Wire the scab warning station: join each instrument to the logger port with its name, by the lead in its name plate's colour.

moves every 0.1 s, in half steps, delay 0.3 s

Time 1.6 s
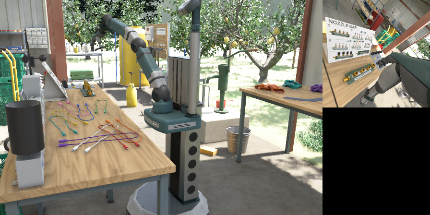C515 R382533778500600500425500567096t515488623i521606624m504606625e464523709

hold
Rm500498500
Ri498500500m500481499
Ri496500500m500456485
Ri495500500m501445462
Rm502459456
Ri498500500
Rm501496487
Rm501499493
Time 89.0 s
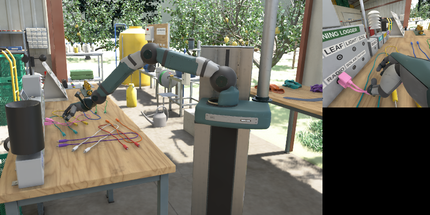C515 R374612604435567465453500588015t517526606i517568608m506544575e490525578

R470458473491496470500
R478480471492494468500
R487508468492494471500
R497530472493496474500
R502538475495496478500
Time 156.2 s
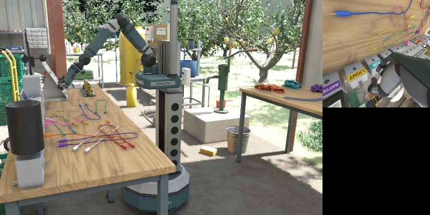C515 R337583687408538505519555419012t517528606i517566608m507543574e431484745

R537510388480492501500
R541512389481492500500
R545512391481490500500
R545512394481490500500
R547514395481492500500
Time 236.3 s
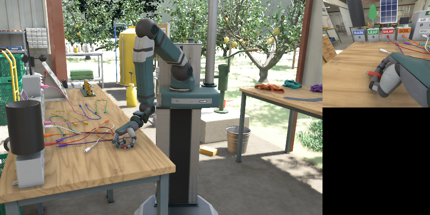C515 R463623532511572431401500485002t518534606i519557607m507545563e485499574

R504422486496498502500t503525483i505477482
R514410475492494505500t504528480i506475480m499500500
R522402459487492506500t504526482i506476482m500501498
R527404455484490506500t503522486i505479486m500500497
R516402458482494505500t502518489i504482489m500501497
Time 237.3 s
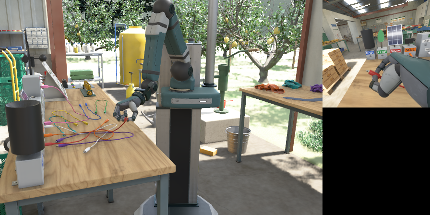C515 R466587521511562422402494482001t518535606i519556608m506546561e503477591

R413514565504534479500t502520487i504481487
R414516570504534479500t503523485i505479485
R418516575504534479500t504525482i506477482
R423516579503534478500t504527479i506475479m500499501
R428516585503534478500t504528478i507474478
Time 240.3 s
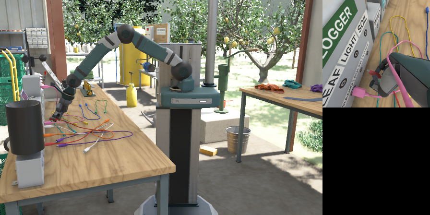C515 R362614600468570436476559577000t519536606i518557608m507545563e456504619

Rt501518489i504481488
R500500500500500500500t501515492i503484491
hold
Rt502516491m500500501
hold
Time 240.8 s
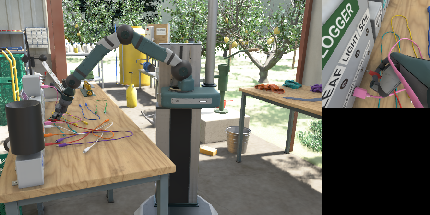C515 R362615599467570436476559577000t518536606i519556608m507546561e456505619

hold
R496500499503496499500
R491500499504492498500
R489500498506490499500
R489500498506490499500
R492500497503492499500
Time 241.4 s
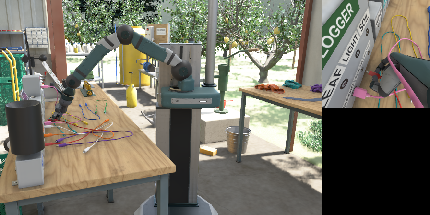C515 R361615599468570436476559577001t518535607i519556608m507546562e456506619

R492500497
R493500496
R493500496
R492498497
R493498500
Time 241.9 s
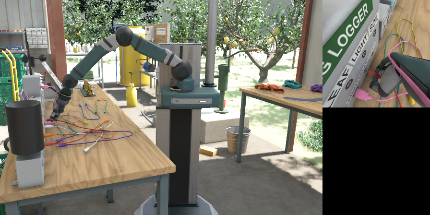C515 R359615599473572436471557577001t518535607i519556608m507546562e454508618

R494496498500500500500t502518490i503483489m500499501
Rt503521487i504480486
Rt504523485i505478484
Rt504526482i506476481
Rt505528479i507474478
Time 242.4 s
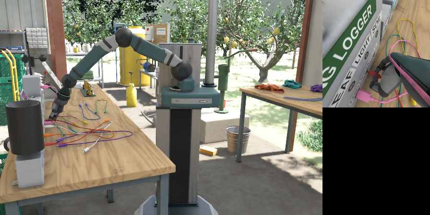C515 R358615599474572436471557577001t517535607i519556609m507546562e454509618

Rt505530476i507472475
hold
hold
R492496497
R488494497
R486494496
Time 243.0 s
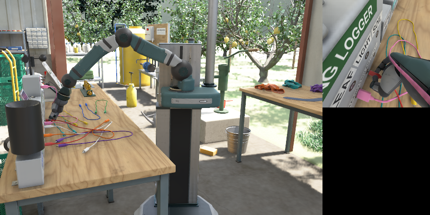C515 R358615598474572436471557577000t517536607i518556608m507545563e454509618

R484494495
R483494494
R481494492
R483496494
R484496492
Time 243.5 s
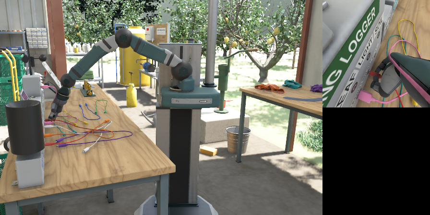C515 R357615598474573436471557577000t515537606i518557609m507545563e453510618

R484496492
hold
hold
hold
hold
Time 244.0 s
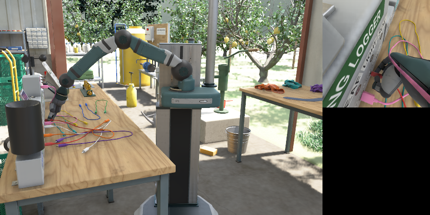C515 R355614598474572436472557577000t512538605i519557609m507545563e452511618

hold
R488496492499500504500
R490496493497504508500
R491494492495506511500
R489494491495506511500
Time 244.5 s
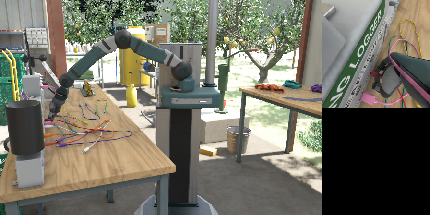C515 R355614598474572436472557577000t512538605i518557609m507545563e452511618

R489494491496504509500
R489492491497502508500
R488492490
R487492491
R485492490
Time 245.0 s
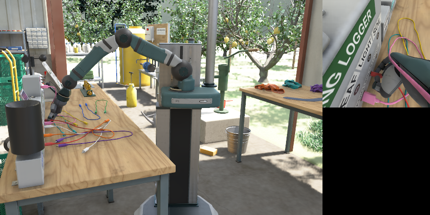C515 R355614598466568435472558576000t512538605i518558609m507545563e453509618

hold
hold
R493496496t508522485i506475482
R498498499500500500500t503508496i502490496
R500498500t500499500i500501500
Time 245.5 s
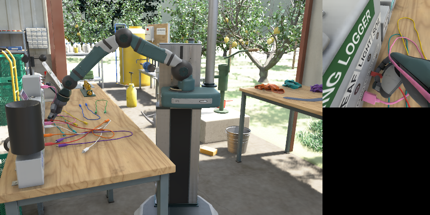C515 R355614597465568435472558576000t512538605i518558609m507545563e453509618

Rt500497500i500503500
R499500497t499496499i499505499
R503496502500500500500t503492500i499507498m500499505
R515478521500504500500t505493501m500499506
R530462538500506500500t505497501i500502499m500500506
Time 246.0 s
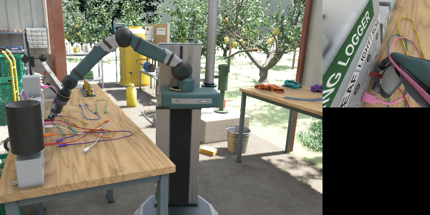C515 R355614597465568435472558576003t512535605i518560609m507545563e454509618

R550464540m500500506
R567478529500504500500m500500506
R574490515500502500500
R578492505t501500500
R574492496501498498500
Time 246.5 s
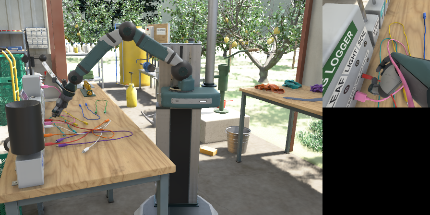C515 R362608604463568437474558577011t517529606i518565607m507544571e458501621

R568490487501496498500
R558490485500496500500
R549492487500496500500
R529496492
hold
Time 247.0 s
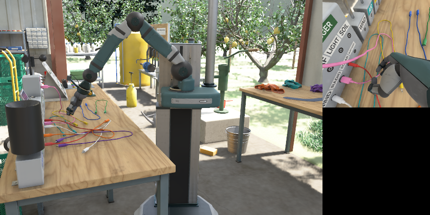C515 R381606604463568436474558577010t518529606i518565607m507544574e468490621

R501500498
hold
hold
R535488508t500499500i500501500
R570478514501498503500
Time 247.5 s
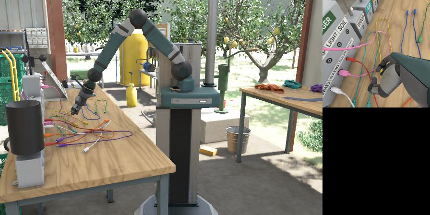C515 R386605603464568436473558577010t518529606i518565607m507544574e472486621

R595474504503492507500
R598482485505484510500
R580494457506474513500
R561504435506468516500
R546510422506466516500
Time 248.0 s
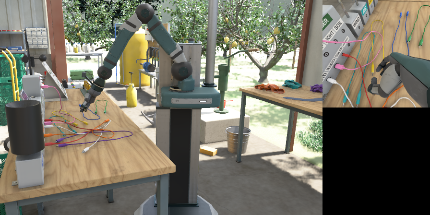C515 R400601604464567435468556576012t518528606i518566607m507544574e480480622

R540512421505464518500
R538512420507464519500
R538510420507464519500
R539510418505466518500
R541510419504466519500
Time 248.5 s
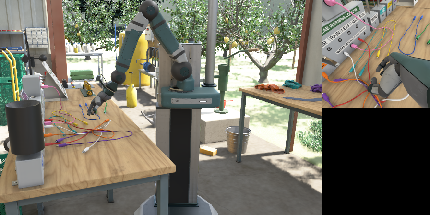C515 R414602588473567431440545566012t518528606i518566607m507544574e486477617

R544508421504466519500
R547506423504466519500
R551506426503466521500
R550506427505466522500
R547506428504466524500
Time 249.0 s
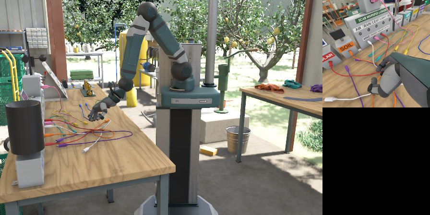C515 R425605568483567427416530546012t518528606i518566607m507544574e484479608

R542508425502468523500
R525514421502470523500
R503520418501474520500
R473524432500484514500
R450524448500494507500
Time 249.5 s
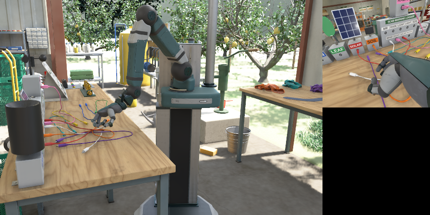C515 R436607550492567426403510520012t518528606i518566607m507544574e484484597

R446520465499500504500
R456516476
R474508488
hold
hold
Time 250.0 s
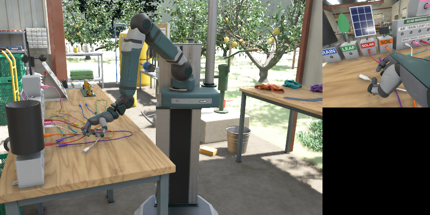C515 R428612536492567426401500511012t518528606i518566607m507544574e478493588

hold
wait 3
R499508480500496500500
R496516459500494500500
R494520446500492500500
R495520449500492500500
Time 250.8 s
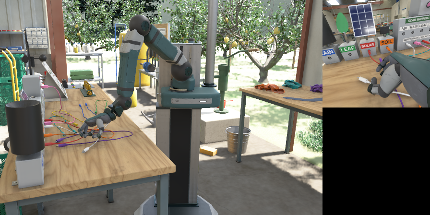C515 R425613535492567426401500511012t518528606i518566607m507544574e477495587

R498526463
R496530476
R498530489500498500500
R501524496
R502514501
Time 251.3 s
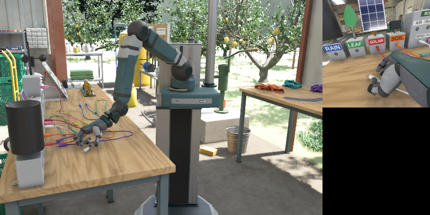C515 R424619524496567426400500506012t518528606i518566607m507544574e475501581

hold
hold
R500502500t500505500i500496500
hold
Ri500496500
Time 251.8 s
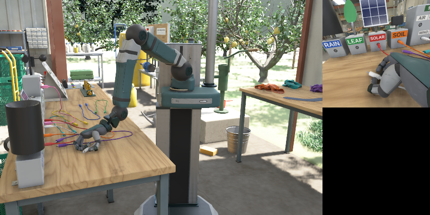C515 R424623523496567426400500505012t518528606i518566607m506544574e473505579

Rt500497500i501496500
Ri500496500
Ri500496500
Ri500496500
Ri501495500
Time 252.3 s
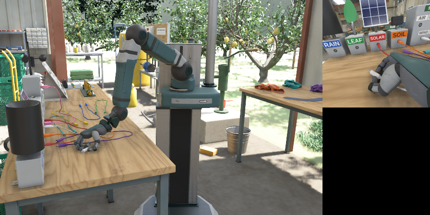C515 R424623523496567426400500505007t518531606i518561607m506544574e473505579

Ri501495500
Ri501495500
Rt500501500i500500499
Rt500504499i500499498m500500499
Rt500506498i500497497m500500497
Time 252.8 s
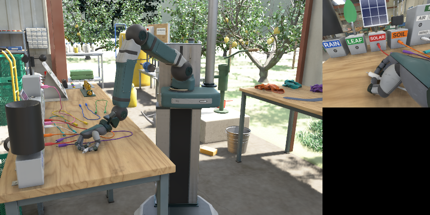C515 R424623523496567426400500505006t518528606i519555608m507544574e473505579

hold
Rt500504498i501494498m500500497
Rm500500497
Rm500500497
Rm500500497
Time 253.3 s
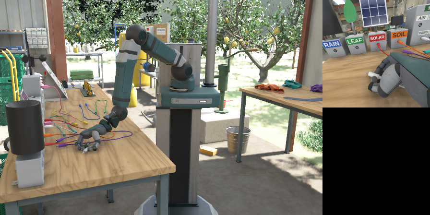C515 R424623523496567426400500505003t519532606i519555608m506544572e473505579

hold
R501498498t499505497i502491494m500500497
R501478498t501517491i504482488
R499452502t502525484i506475480m500500497
R501424517500504500500t502521487i505477483m500500497
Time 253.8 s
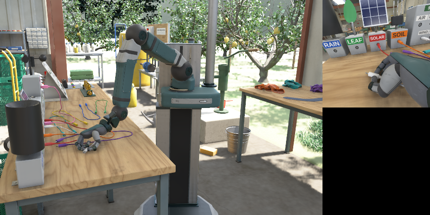C515 R424623523496567426400500505003t519532606i519555608m506545568e473505579

R503410535501506498500t502517490i504480486
R507406555501508496500t502513492i503484489m500500497
R509412570502512494500t502516490i504481486
R510420583503514492500t503519487i505478483m500500499
R505430591504516493500t503522485i505476480
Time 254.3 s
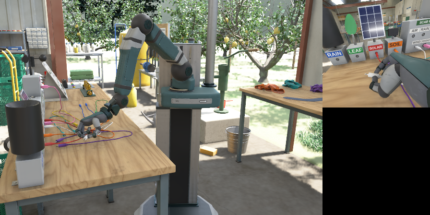C515 R425607528495567426400501508001t517534607i519555610m507545563e479494585

R489444598504520493500t504524482i506474477
R471458600504524491500t504527480i507472475
R452472600504526491500t505528479i508472473
R438480598504528491500
R431490598503528492500t505527478i508471472
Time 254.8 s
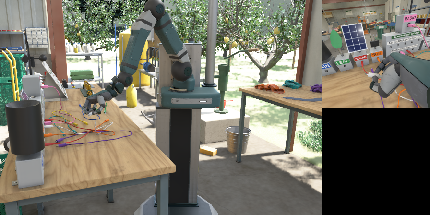C515 R425589550488569429403506522001t517534607i519556610m507545562e493476604

R427494598501528491500
R427498601501528491500
R431498603501528491500
R437498607503526492500
R444498609503526492500
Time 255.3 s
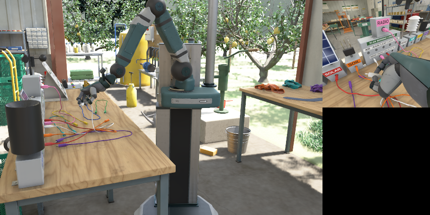C515 R409585574478572434411514544001t517535607i518556610m507545562e494473614

R447498611500526493500
R449498612500526493500
R447502611500526493500
R444506609500524493500
R440512604500522493500
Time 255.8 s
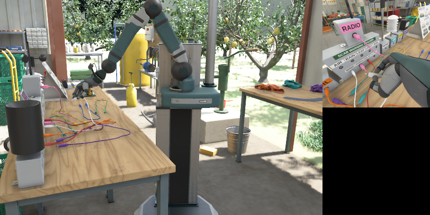C515 R394585600469574440425520563001t517535607i518556610m507545562e490474621

R437518600500520493500
R430528593500518493500
R424536584499516494500
R420550572499514494500
R419558562498510496500
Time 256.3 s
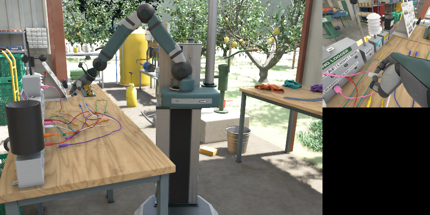C515 R379588625463576446440525576001t517535607i518556610m507545562e481479629

R422566554498508496500
R427568550499508497500
R435566534499504497500
R442560520
R453546503
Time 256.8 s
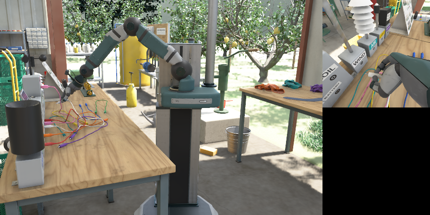C515 R358602641462577449450529581001t517535607i518556610m507545562e463495636

R466534494
R481518492t504525480i507471473
hold
hold
R502500501500500500500t503522483i506474477m500501499
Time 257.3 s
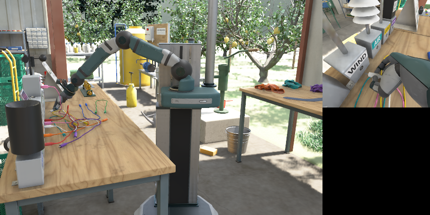C515 R346614644462577449451530582001t517535607i518556610m507545562e452512638

R500500500t503519487i505477481m500501498
Rt502515490i504480485
Rt502512492i504483488
Rm500500501
hold
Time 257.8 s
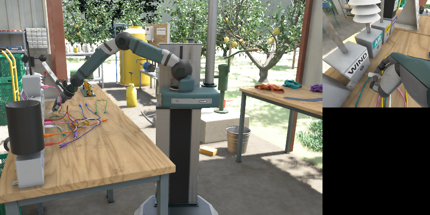C515 R345614644462577449451530582001t517535607i519556610m507546561e451513638

hold
R500500500494508501500
R500500500487516501500m500499501
R499498497483522501500
R499498497480524501500
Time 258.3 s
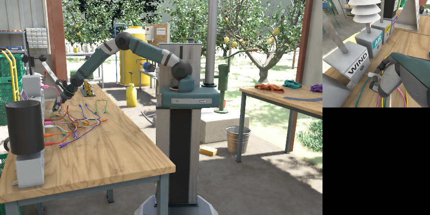C515 R345614643462577449451530582002t517534607i518556610m507546561e452513638

R499500497483524501500
R500500500484520502500
R500498500487516501500
R500498500490512501500
hold
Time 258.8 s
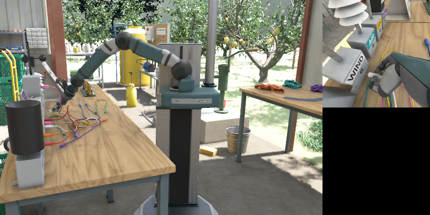C515 R345614643451569446467542584001t517534607i518556610m507545562e452513638

hold
R500500500500500500500
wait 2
R497500498499500494500
R494500498497502491500
R492498497498502489500
R492498497498500489500
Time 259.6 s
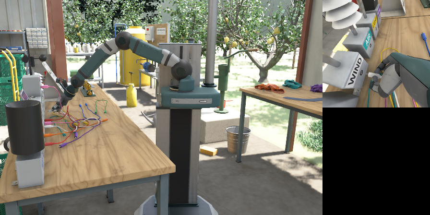C515 R344614643447565446473547584001t517534607i518556610m507545562e452513637

R493498496
R493500496
R492500497
R492500497
R492500497500498500500
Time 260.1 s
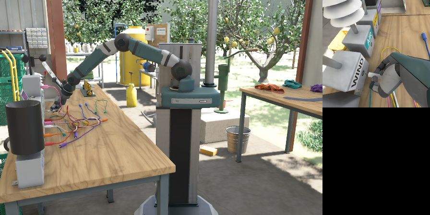C515 R343614642452568446477550583001t517534607i518556610m507545562e450516637

R491500496
Rt502516490i505481485
hold
hold
Rt502519488i505478483
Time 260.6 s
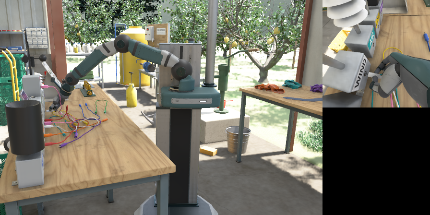C515 R341614642452569445477550583001t517534607i518555610m507545562e450517637

Rt502516490i504481486
Rt502519488i505478483
Rt503522485i506476480
Rt504524482i506474477
Rt504527480i507472474
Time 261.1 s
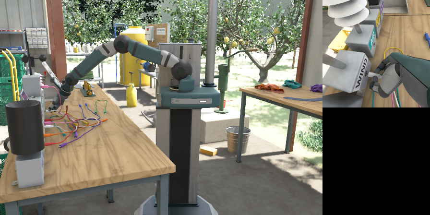C515 R341614641452569445477550583001t517534607i519555609m507545562e449518637

Rt505528479i508471473
hold
hold
R496500499
R491500499
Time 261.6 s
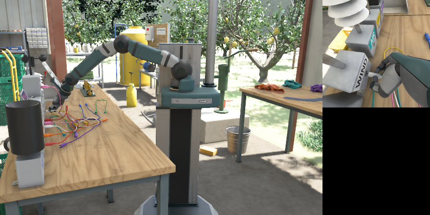C515 R341614641452569445477550583001t517534607i518556610m507545562e450518637

R488500497
R488500497
R488500497
R486500496
R484500495500498500500
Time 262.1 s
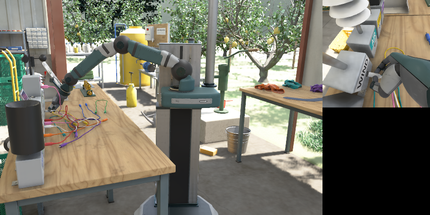C515 R340614641452569445477550583001t516535607i518556610m507545562e449519637

R483500496
R483498496
R482500495
R482500495
R483500494
